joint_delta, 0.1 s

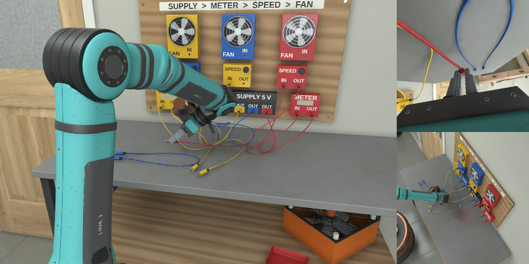R joints -4 6 110 45 86 -122, 618 195 57, -30 69 -66, -92 -39 0, 11. Camera -182 -471 499, 76 53 -37, 57 -82 -2

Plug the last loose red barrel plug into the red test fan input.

R501499496501506503489
